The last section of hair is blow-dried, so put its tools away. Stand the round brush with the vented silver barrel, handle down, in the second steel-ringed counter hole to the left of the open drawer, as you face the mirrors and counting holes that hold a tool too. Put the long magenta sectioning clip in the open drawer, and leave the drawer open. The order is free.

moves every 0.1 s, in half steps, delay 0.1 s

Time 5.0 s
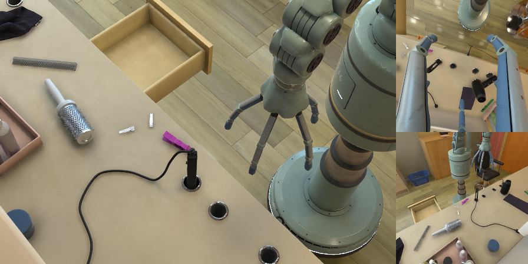C559 R548755405500600500510500400182t500400692i595469692m559581692r441581692l405469692e579648435

hold
R492490504t500506500i494502500m497495500r503495500l506502500
R483476510500502500500t500512500i489504500m493491500r507491500l511504500
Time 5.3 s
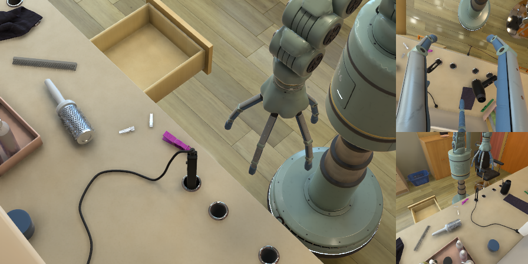C559 R548754405500600500510500400182t500400692i595469692m559581692r441581692l405469692e579648435

R466462523500506500500t500511500i489503500m493491500r507491500l511503500
R445450535500510500500t500508500i490503500m494491500r506491500l510503500
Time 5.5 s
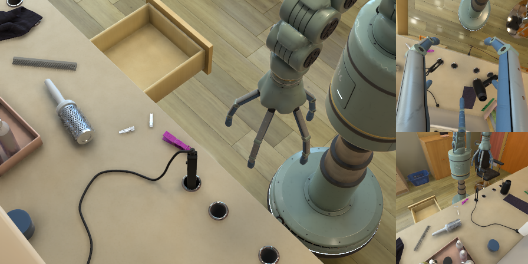C559 R545751406500600500509500400169t500410692i586472692m553573692r447573692l414472692e579647437

R427454547500512500500t500506500i490503500m494491500r506491500l510503500
R414464553500514500500t500505500i490503500m494491500r506491500l510503500
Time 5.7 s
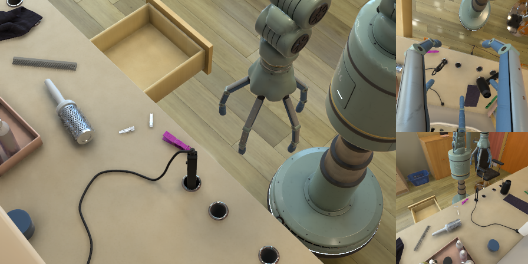C559 R539746411500600500505500400157t500414692i580474692m549568692r451568692l420474692e577646440

R412486559501514498500t500506500i490503500m494491500r506491500l510503500
R408508558502514501500t500507500i490503500m494491500r506491500l510503500
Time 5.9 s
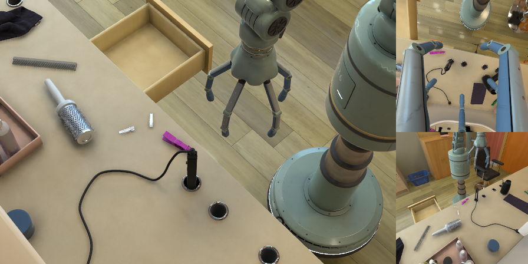C559 R530742416500600499499499400145t500418692i573476692m545562692r455562692l427476692e572646443

R410530558502516501500t500508500i490503500m493491500r506491500l510503500
R415544554501516503500t500509500i489503500m493491500r507491500l511503500
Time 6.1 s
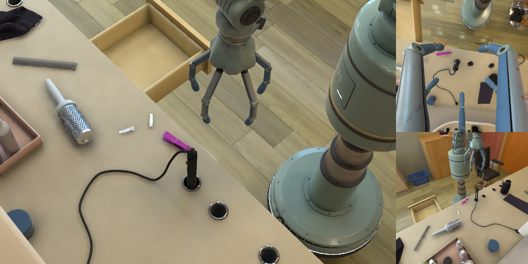C559 R520744423501600500494500400132t500423692i567478692m541556692r459556692l433478692e565649446

R419556552501514503500t500509500i489503500m493491500r507491500l511503500
R423564550501514503500t500509500i489504500m493491500r507491500l511504500
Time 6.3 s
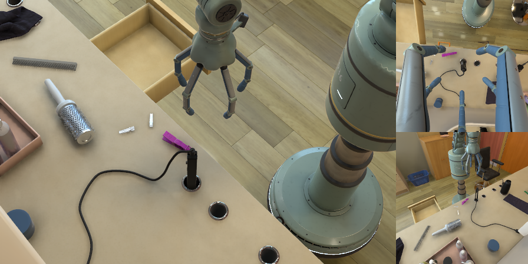C559 R511749429501600500488500401118t500429692i560481692m537550692r463551692l440481692e558653448

R429574544501514503500t500509500i489504500m493491500r507491500l511504500
R433580539501514503500t500509500i489504500m493490500r507490500l511504500
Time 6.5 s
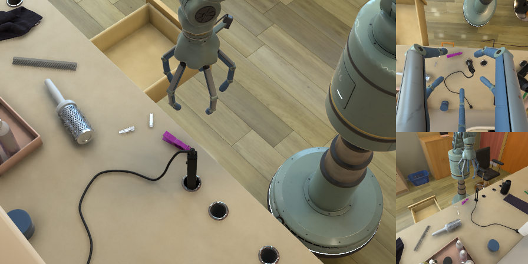C559 R504756434501600500483500401105t500435692i553483692m532545692r467545692l447483692e551660450

R442586536501512503500t500510500i489504500m493490500r507490500l511504500
R451588530501508503500t500509500i495502500m497496500r503496500l505502500
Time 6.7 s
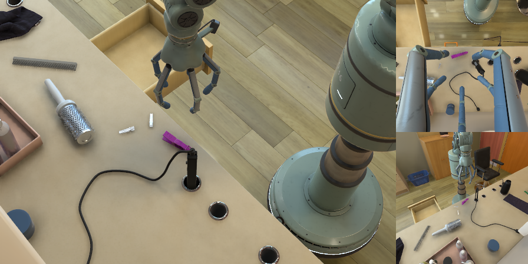C559 R497765439501600500478500402090t500441692i546485692m528538692r472539692l454485692e545667451

R466578523t500511500i495502500m497496500r503496500l505502500
R481564514499502502500t500512500
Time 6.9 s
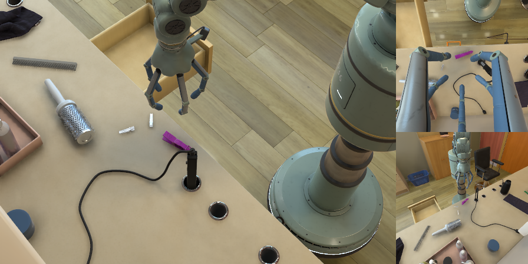C559 R492774442501600500476500403081t500448692i542486692m526535692r474535692l458486692e540675452

R491536503t500504499i493502499m496494499r504494499l507502499
R498514499t500515497i477508494m486481494r514481494l523508494
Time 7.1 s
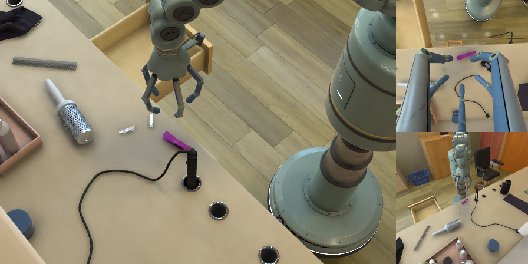C559 R490779443501600500475500403072t500456692i539487692m524533692r476533692l460487692e537680452

Rt500502500i498501500m499499500r501499500l502501500
Rt500501501i507498502m505506502r496506502l493498502
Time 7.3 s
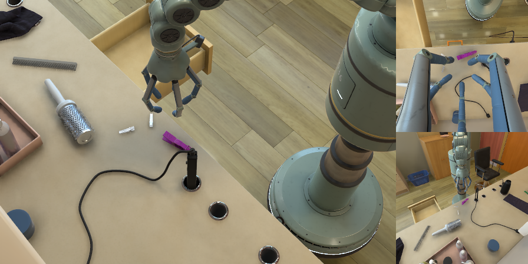C559 R490780443500600500475500403049t500463690i526492689m516522689r484522689l474492689e537681453

Ri513496503m508511503r492511503l487496503
R500502500
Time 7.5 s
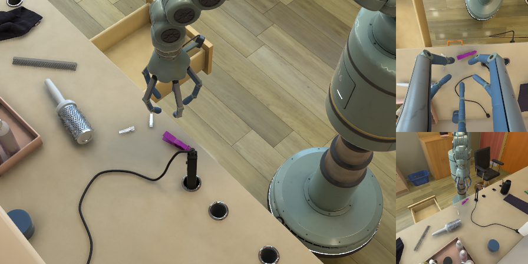C559 R490780443500600500476500403065t500460691i536488692m522531692r478530692l464488692e537681453

R500508500e502510497
R500522500e502524497
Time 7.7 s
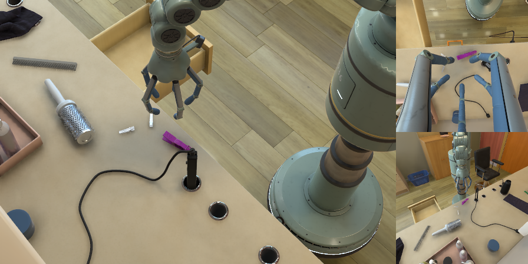C559 R490780443500600500475500403069t500459692i538488692m524533692r476533692l462488692e537681453

R501536498e499534497
R500546500e498540499
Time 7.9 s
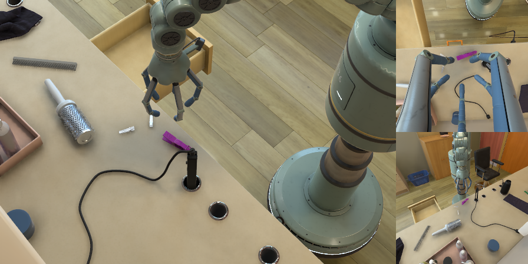C559 R490783443500600500476500403069t500459692i538488692m524533692r476533692l462488692e537683452

R500540500e500536500
R500534500e501532503
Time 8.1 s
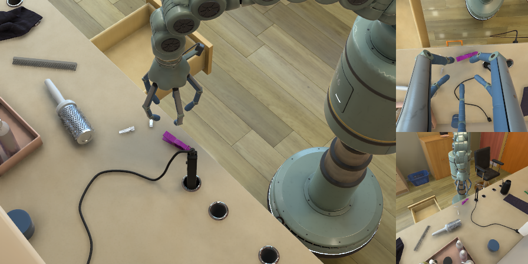C559 R490788443500600500476500403069t500459692i538488692m524533692r476533692l462488692e537687452

R500534500e500534500
R500534500e500534500
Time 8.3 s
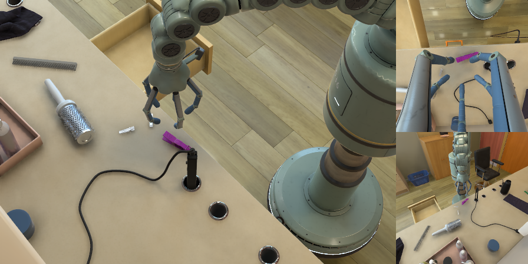C559 R490792443500600500475500403069t500459692i538488692m524533692r476533692l462488692e537691452

R500532500e502534501
R501538503e502538501
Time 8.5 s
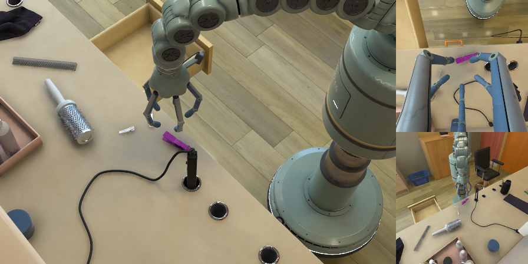C559 R490795442500600500476500403069t500459692i538488692m524533692r476533692l462488692e537694452

R500538500e500538500
R501536498e500536500
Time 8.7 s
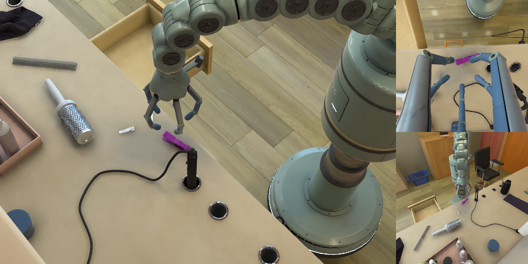C559 R490799443500600500476500403069t500459692i538488692m524533692r476533692l462488692e537698452

R500538500e500538500
R500538500e500538500
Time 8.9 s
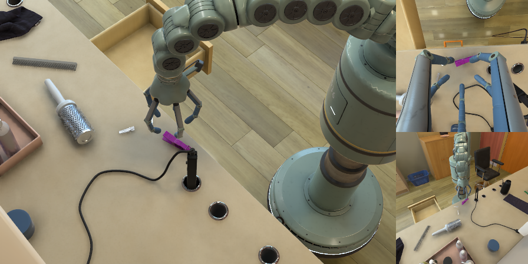C559 R490803443500600500476500403069t500459692i538488692m524533692r476533692l462488692e537702452

R500536500e500536500
R500530500e502532501
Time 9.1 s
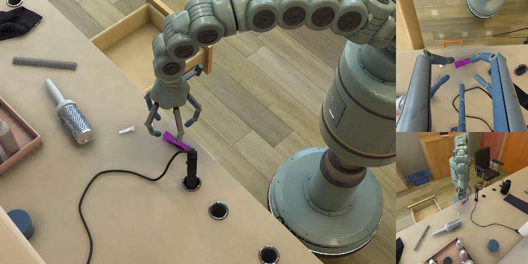C559 R490807443500600500476500403069t500459692i538488692m524533692r476533692l462488692e537706452

R500516500e500524500
hold
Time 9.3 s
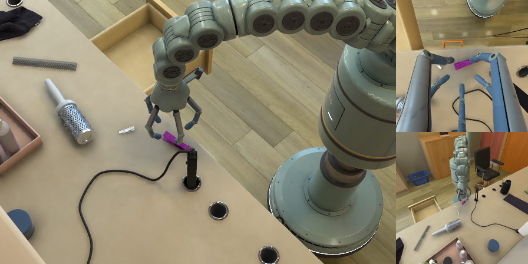C559 R490810443500600500476500403069t500459692i538488692m524533692r476533692l462488692e537710452

hold
hold
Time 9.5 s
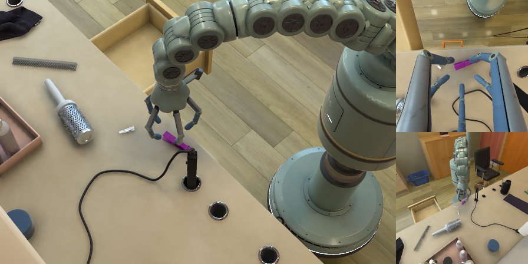C559 R490810443500600500476500403069t500459692i538488692m524533692r476533692l462488692e537711452

hold
hold
R500514500t500504500i496501500m497496500r503496500l504501500
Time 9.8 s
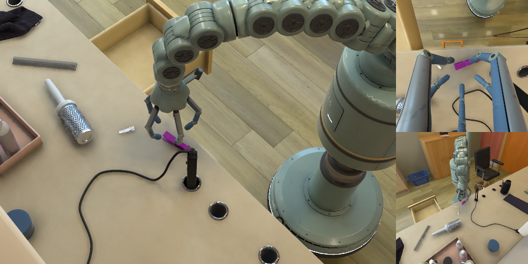C559 R490810443500600500476500403069t500459692i538488692m524533692r476533692l462488692e537711452

R499530502t500505500i495502500l505502500
R496548502t500505500i495502500m497496500r503496500l505502500
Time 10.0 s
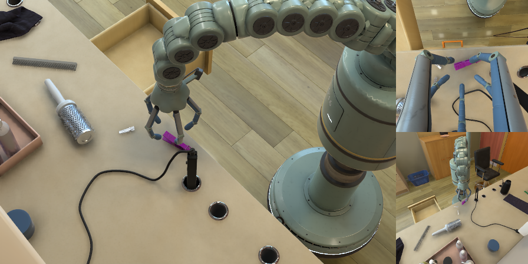C559 R490811443500600500476500403067t500460692i538488692m523532692r477532692l462488692e537711452

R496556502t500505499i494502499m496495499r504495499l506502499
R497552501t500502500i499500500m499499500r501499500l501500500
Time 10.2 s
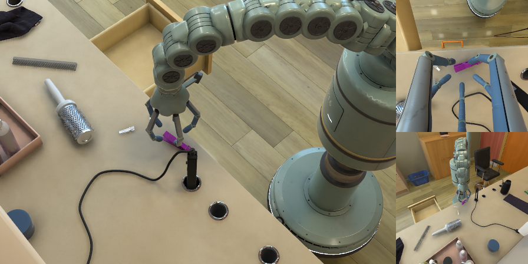C559 R490816443500600500476500403059t500464692i534489692m521529692r479529692l466489692e536715452

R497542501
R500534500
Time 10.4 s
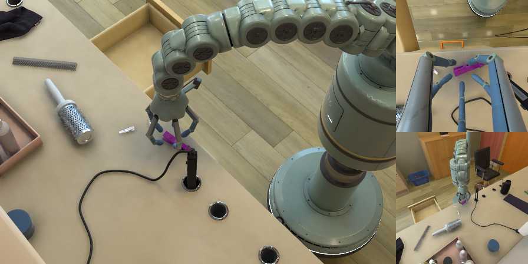C559 R489822443501600500476500403053t500467691i531490691m519526691r481526691l469490691e535718452

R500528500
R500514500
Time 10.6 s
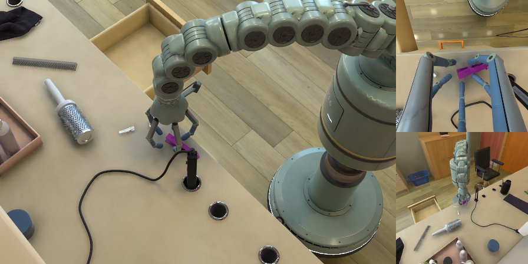C559 R489825443501600500476500403055t500466692i532489692m520527692r480527692l468489692e534721451

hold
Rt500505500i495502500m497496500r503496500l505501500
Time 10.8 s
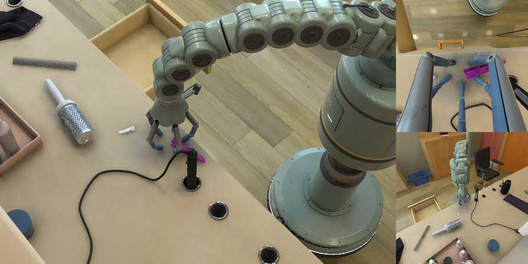C559 R490827443500600500476500403055t500466692i532489692m520527692r480527691l468490691e534722451

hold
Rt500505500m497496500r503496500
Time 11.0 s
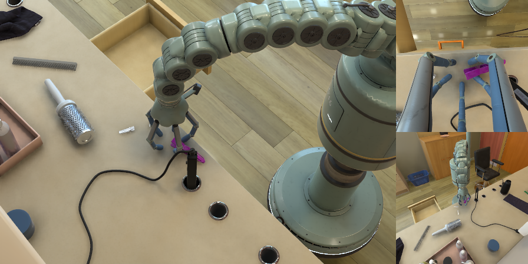C559 R489827443500600500476500403054t500468692i532490692m519527692r480527692l468490691e534722451

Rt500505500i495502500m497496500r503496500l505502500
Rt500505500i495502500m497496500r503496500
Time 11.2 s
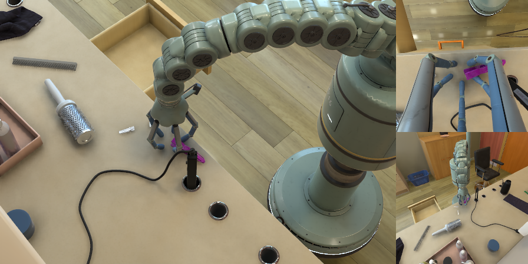C559 R490827443500600500476500403046t500471691i529491692m517524692r483524691l471491691e534722451

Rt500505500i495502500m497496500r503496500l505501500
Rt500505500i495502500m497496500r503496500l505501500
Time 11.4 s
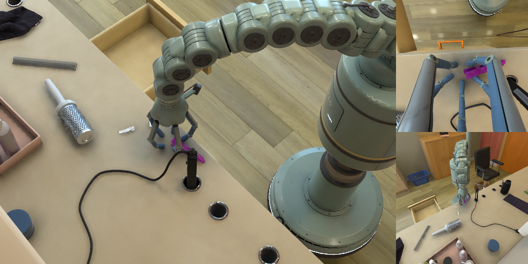C559 R490827443500600499476500403040t500475691i526491692m516522692r484522691l474491691e534722451

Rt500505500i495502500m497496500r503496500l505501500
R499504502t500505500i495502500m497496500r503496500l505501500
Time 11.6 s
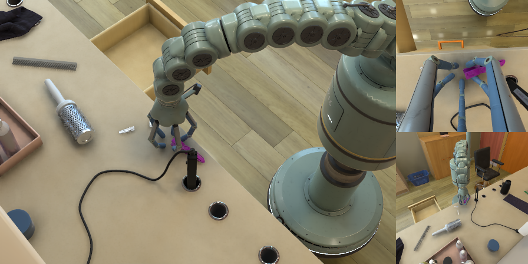C559 R490827443500600499476499403035t500478691i524492692m515520692r486519691l476492691e534722451

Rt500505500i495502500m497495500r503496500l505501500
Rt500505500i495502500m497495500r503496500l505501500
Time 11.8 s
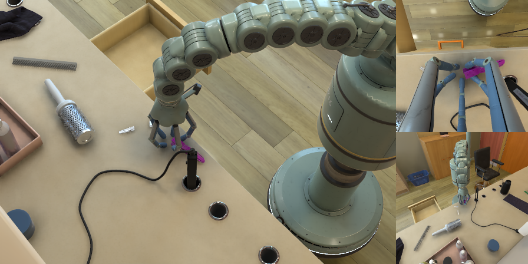C559 R490827443500600499476499403029t500482691i521493692m513518692r488517691l479493691e534722452

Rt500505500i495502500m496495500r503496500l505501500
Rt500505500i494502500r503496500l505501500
